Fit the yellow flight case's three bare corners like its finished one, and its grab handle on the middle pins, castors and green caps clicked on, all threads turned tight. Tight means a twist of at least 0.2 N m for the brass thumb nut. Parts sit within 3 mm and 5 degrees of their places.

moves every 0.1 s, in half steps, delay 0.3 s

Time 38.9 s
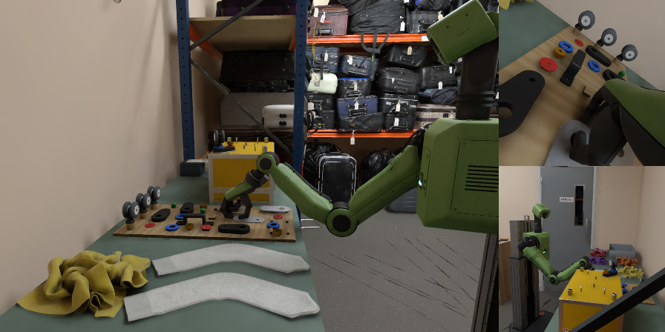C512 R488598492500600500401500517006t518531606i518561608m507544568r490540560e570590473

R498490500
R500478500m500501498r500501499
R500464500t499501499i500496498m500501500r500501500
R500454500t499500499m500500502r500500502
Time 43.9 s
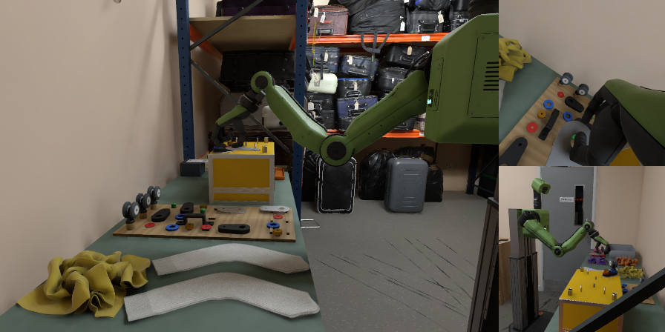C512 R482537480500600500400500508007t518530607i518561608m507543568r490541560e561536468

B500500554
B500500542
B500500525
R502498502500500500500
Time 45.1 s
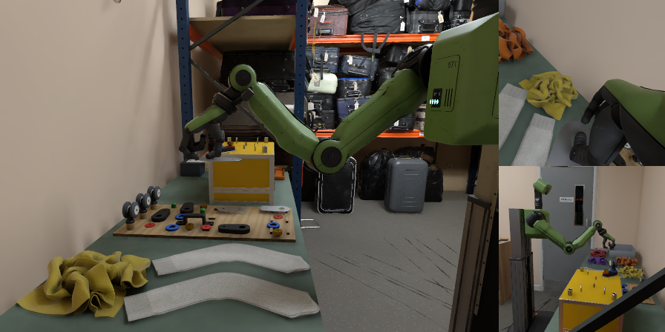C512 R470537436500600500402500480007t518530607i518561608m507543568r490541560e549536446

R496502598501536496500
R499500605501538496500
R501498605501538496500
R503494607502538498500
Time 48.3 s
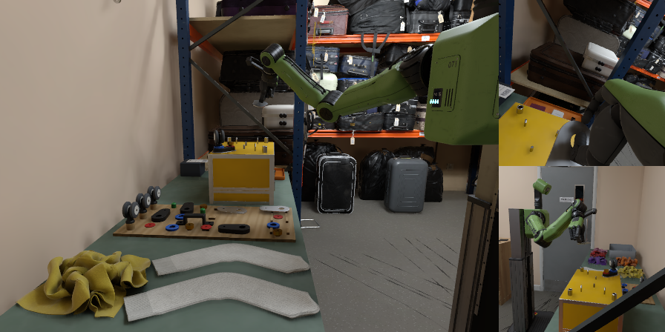C512 R514505578483597518522486596007t517530606i518561608m507543568r490541560e574507528

R498578500489508492500t500503498i501497499m500501499
R500568500497504493500i501496499r500500499
R500548498501502496500t499502498i500497499m500501498
R500526498t499501499i500497499m500500499
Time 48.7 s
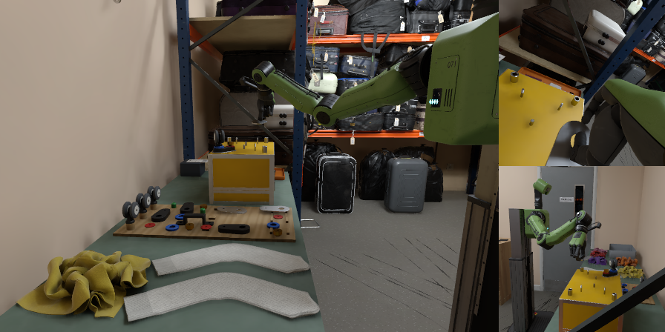C512 R514525578493600503530500595007t517530606i518561608m507543568r490541560e571510525

Rm500499501
Rr500500501
hold
hold
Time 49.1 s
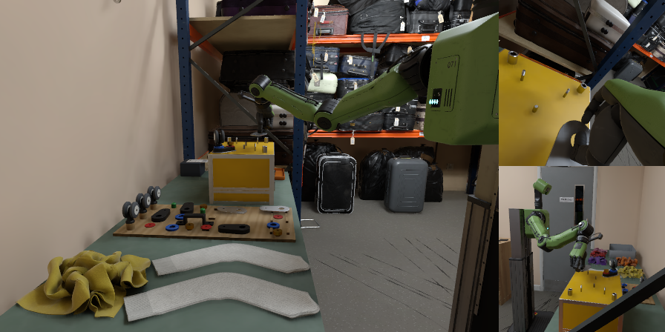C512 R514536578497600501532500595007t518531606i518561608m507545566r490541559e571514523

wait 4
R500498498
hold
hold
hold
R500508500
R500520500498500498500
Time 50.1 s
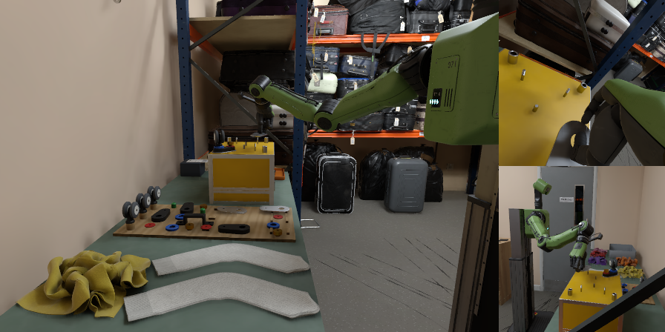C512 R514536578496600501532500595006t517531607i518561608m507543568r490541560e571514523

R498536500
R498546500498500498500
R500542500
R500532500500500498500
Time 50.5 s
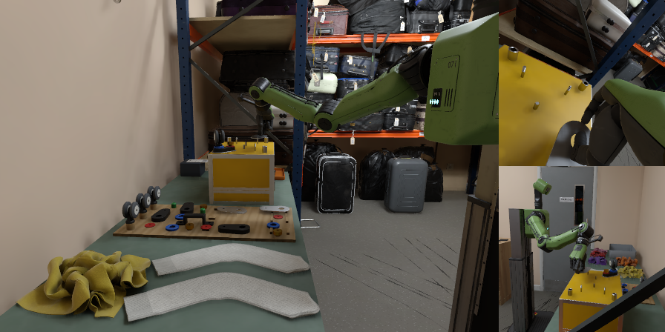C512 R514540578498600501533500595006t517531607i518561608m507543568r490541560e571515523

R500524498
R500520498
R500512500
R500506500
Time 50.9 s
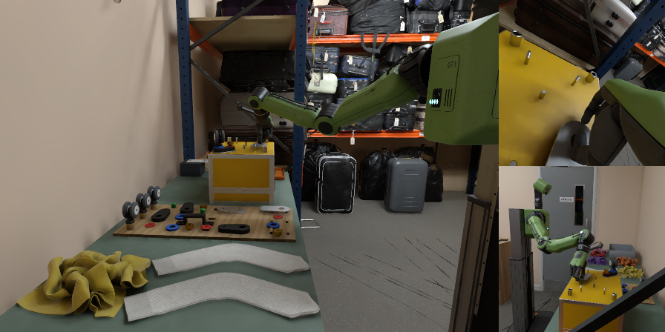C512 R514548578499600500533500595006t517531607i518561608m507543568r490541560e571517522

hold
R500500498
hold
hold
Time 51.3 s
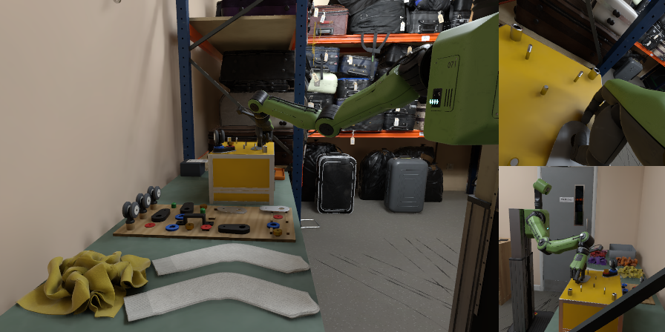C512 R514550578499600501533500594006t517531607i518561608m507543568r490541560e572519521

R500500500
hold
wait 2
Rt500500499i500499500
Rt500499500i500501500
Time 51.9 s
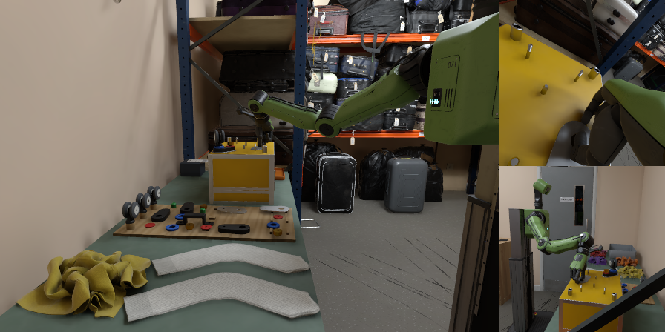C512 R514550578499600501533500595007t517530606i518561608m507543568r490541560e571519521

Rt500498500i500502500
Rt500497501i500503500
Rt500499500i500503500m500500503r500499502
Rt500501500m500500505r500499504
R500492500r500499504
R500480500m499500503r500500503
R500456498500500502500r500500502
R500438498501500504500m500500501
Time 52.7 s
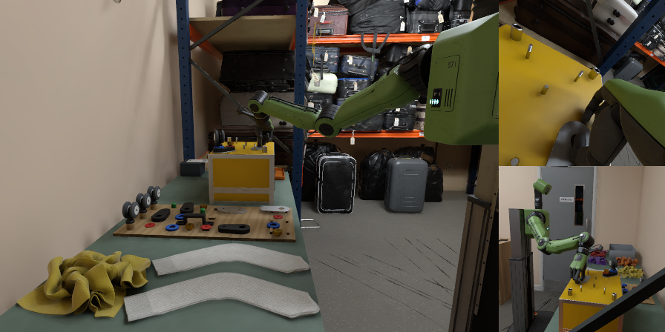C512 R514550578499600501533500595010t517529607i518564608m507543570r490540562e571519521

R502444500m500500501r500500501
R502460500500500502500
R500480500500500502500
hold
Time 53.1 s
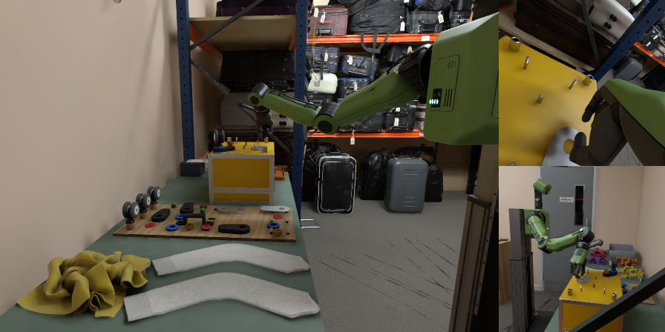C512 R514542578498600501533500595009t517530607i518565608m506543573r490540565e571516522

hold
hold
hold
B500500498
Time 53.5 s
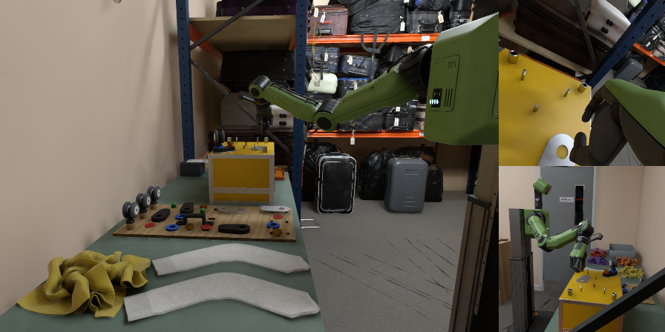C512 R514536578496600501533500595009t517530607i518565608m506543574r490540566e571514523

B500500493
B500500485
B500500476
B500500467
R502500500 B500500460
R502500500 B500500453
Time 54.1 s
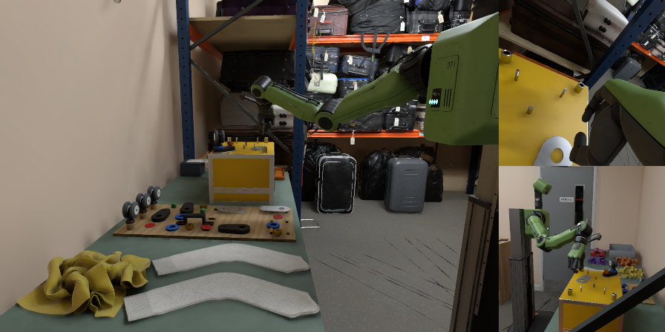C512 R519537582496600501536500593009t517530607i518565608m506543574r490540566e575514526

R502500500500500500500 B500500448
R502498500 B500500441
R502498500 B500500436
B500500431
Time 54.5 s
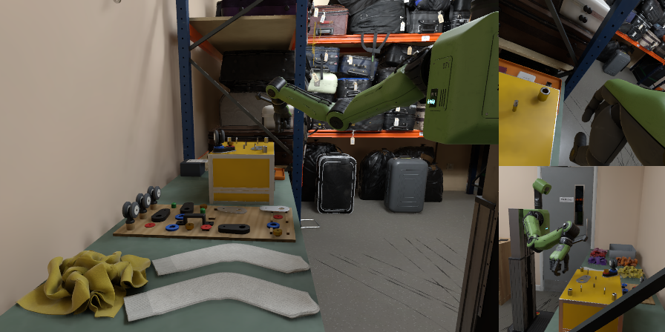C512 R538537593497600502545500589009t517530607i518565608m506543574r490540566e586514531

R502500500 B500500427
B500500423
B500500420
B500500418
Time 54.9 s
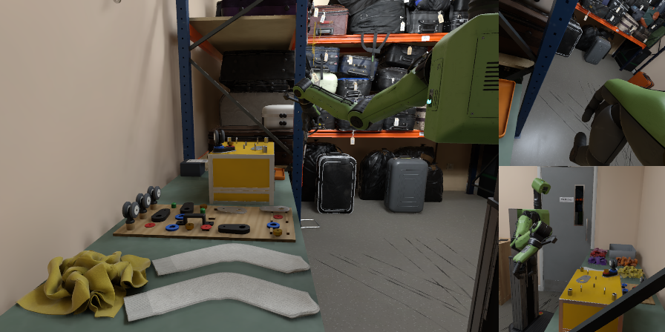C512 R574537608497600502562500579009t517530607i518565608m506543574r490540566e609514537

B500500418
B500500417
B500500418
B500500419
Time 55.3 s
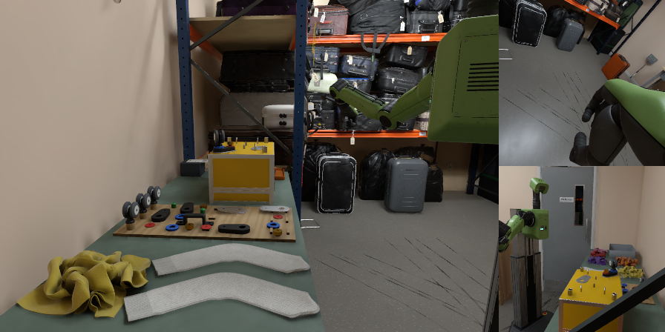C512 R622537617498600503579500562009t517530607i518565608m506543574r490540566e639514540

B500500422
B500500424
B500500427
B500500433
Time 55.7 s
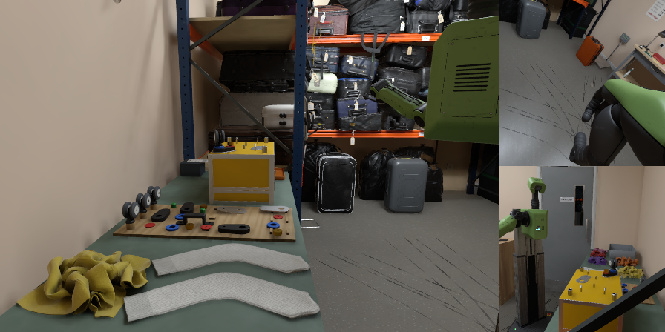C512 R672537613498600503592500540009t517530607i518565608m506543574r490540566e670514534

B500500439
B500500444
B500500450
R498500500 B500500456
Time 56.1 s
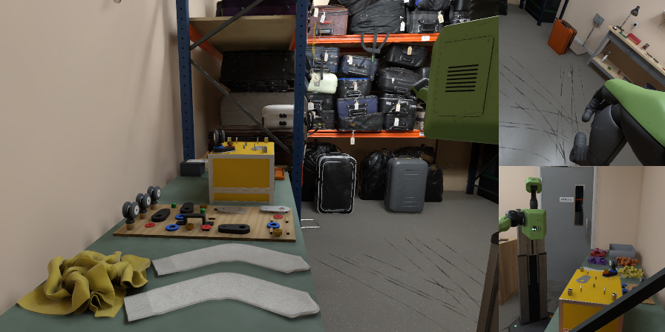C512 R719537598499600504599500517009t517530607i518565608m506543574r490540566e700514520

B500500464
B500500472
R496498499 B500500480
B500500487
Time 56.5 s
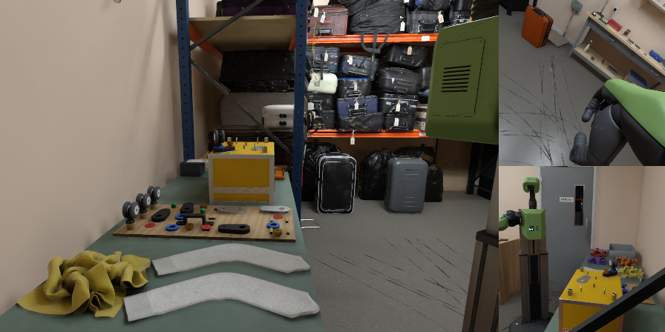C512 R743537585500600504600500504009t517530607i518565608m506543574r490540566e711514512

R496500501 B501500495
B511500500
B526500501
B541500501
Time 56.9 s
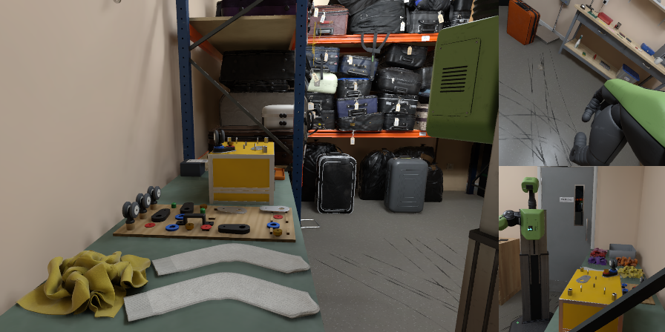C512 R754536577500600504600500497009t517530607i518565608m506543574r490540566e718514506

B548500501
B548500500
B540500500
B526500500
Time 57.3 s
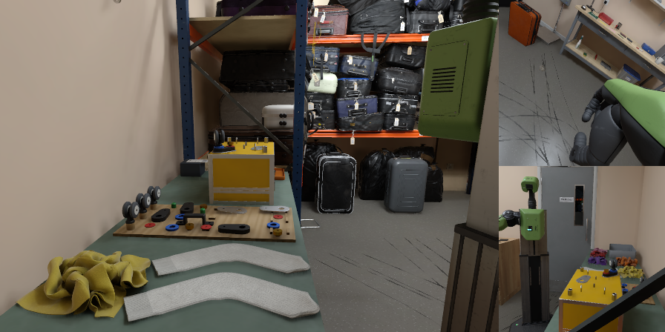C512 R750536586500600504600500497009t517530607i518565608m506543574r490540566e714514516

B510500501
B500500509
B498500523
R498498500 B499500538
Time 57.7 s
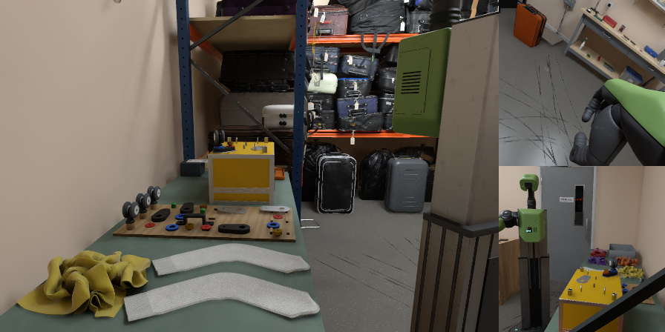C512 R744537604500600503600500497009t517530607i518565608m506543574r490540566e708514533

R493502507 B500500550
R493502505 B500500560
R496498499 B500500567
B500500572
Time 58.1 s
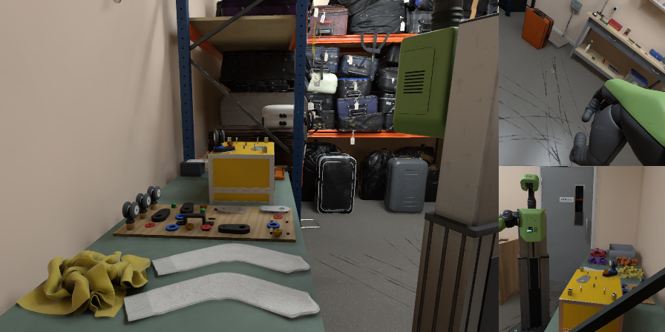C512 R731536612499600504600500505009t517530607i518565608m506543574r490540566e699514540

R498498498 B500500574
B500500572
B500500567
B500500560
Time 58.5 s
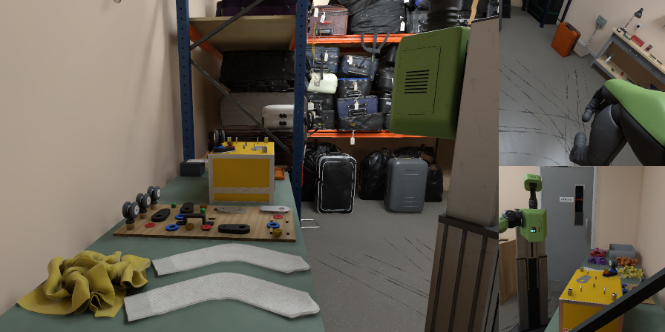C512 R698536628499600504597500523009t517530607i518565608m506543574r490540566e682514551

B500500550
B500500538
R502500500 B500500524
R504500503 B500500511
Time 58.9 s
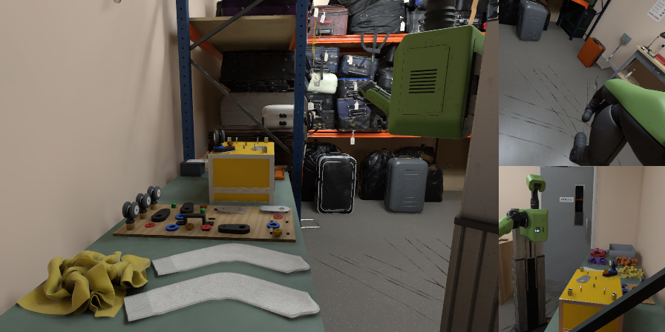C512 R654537640498600503590500544009t517530607i518565608m506543574r490540566e654514562

hold
R504498501
hold
hold
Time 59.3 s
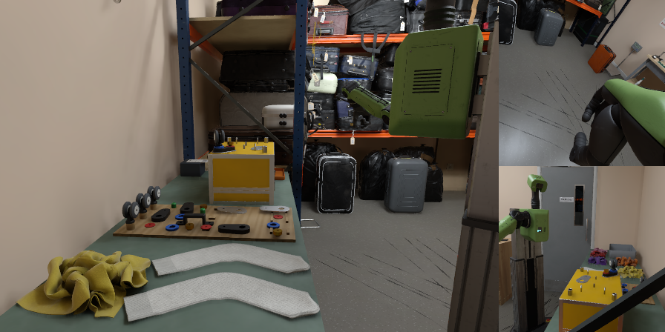C512 R642537642498600503587500550009t517530607i518565608m506543574r490540566e648514563

hold
R490504499498496500500t500492501i499507499
R476508497496490501500t498484503i497515501
R451514493494482501500t496484506i497516506
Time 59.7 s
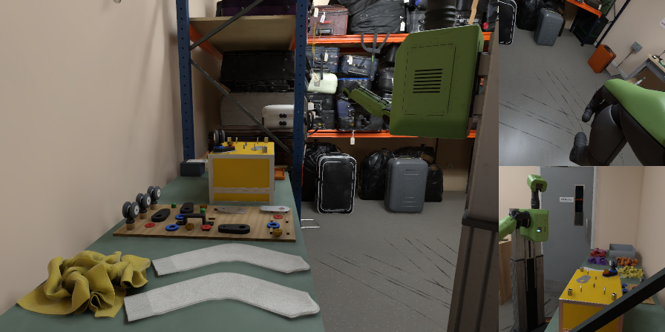C512 R642537642498600503587500550009t517530607i518565608m506543574r490540566e649514563

R431518488492474501500t497489505
R419522484490468501500t499495503
R416520482488466502500
R416518480490464503500
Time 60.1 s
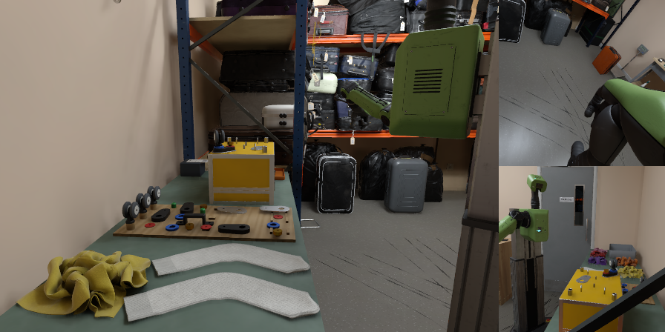C512 R637538641497600500583502556030t516516610i515579611m506543574r490540566e646515563

R414516480490464503500
R412514477492464503500
R413512475492464503500
R415512472492464501500
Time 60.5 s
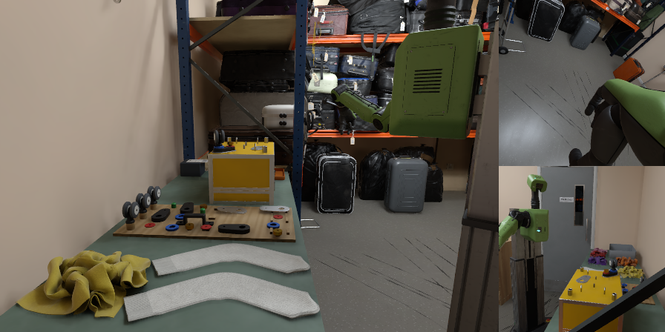C512 R617543636498600490564509577037t515511613i515583614m506543574r490540566e635520561

R415508470494464501500
R416504468494464501500
R416504466494464501500
R416502466495464503500
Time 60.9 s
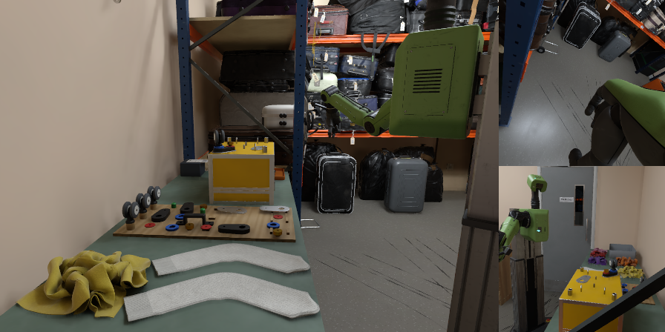C512 R601546631500599484544514589037t515511613i515583614m506543574r490540566e628523559

R416500464497464504500
R419496460498464502500
R421496460498464502500
R421494458498464502500
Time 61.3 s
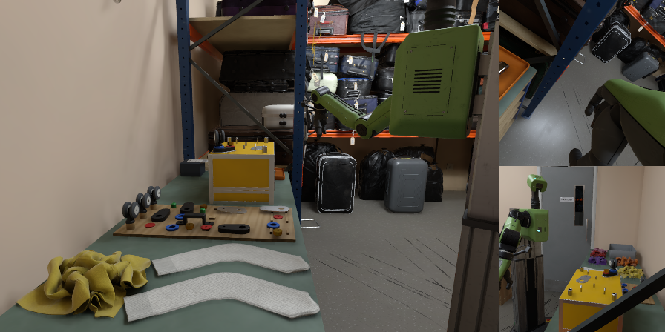C512 R583547623504598481518518597037t515511613i515583614m506543574r490540566e619526556

R423492457500464502500
R424488455500464502500
R424486453502464502500
R426486451502464502500
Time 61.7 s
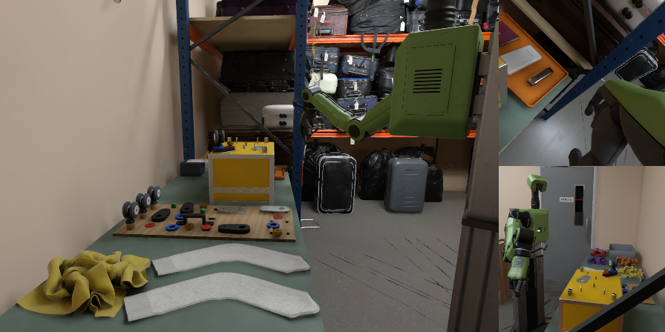C512 R566546615508598481490520598037t515511613i515583614m506543574r490540566e609527551

R429484449502464502500
R429480447503464505500
R431480446505464505500
R433478446505464505500
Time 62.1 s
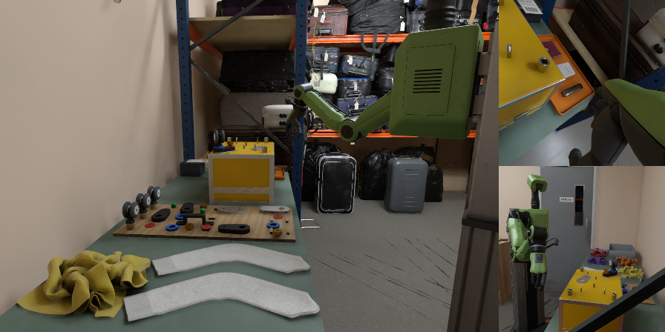C512 R551543605511598484464519591037t515511613i515583614m506543574r490540566e600528546

R433476444506466503500
R436476442506466503500
R438474442508464503500
R440470441509464505500
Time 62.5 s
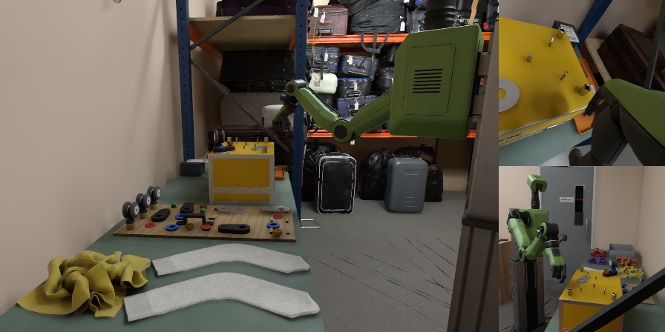C512 R536539594512599492440514578037t515511613i515583614m506543574r490540566e591528540

R442468439509466505500
R446470438509466505500
R450474440509468505500
R459494450507474505500
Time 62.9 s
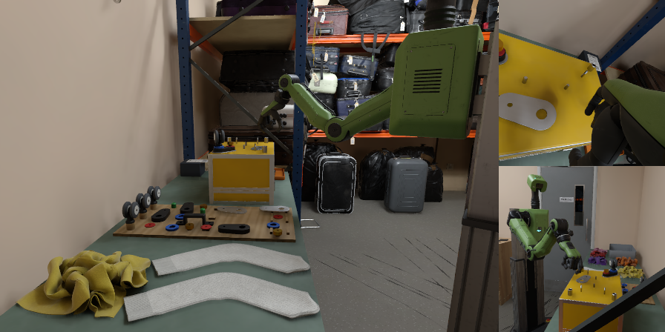C512 R522533582510599500420508560037t515511613i515583614m506543574r490540566e583527533

R469520463506482503500
R483544479504490503500
R493554491502496502500
R500542498
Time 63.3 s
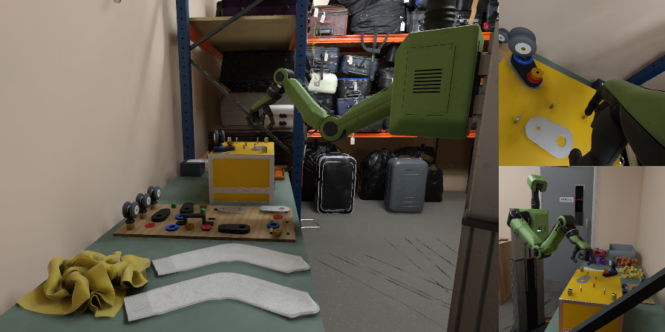C512 R512528570506599509408501540037t515511613i515583614m506543574r490540566e577526525

R500522500
R500506500
hold
hold
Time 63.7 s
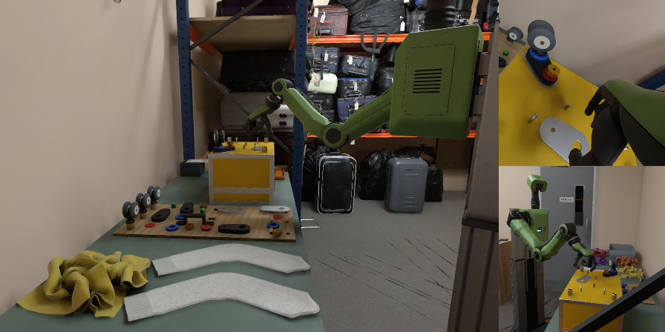C512 R509538568504599511406500535037t515511613i515583614m506543574r490540566e579532521

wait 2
R500514500
R502528500
R502542500500500498500
R502544502
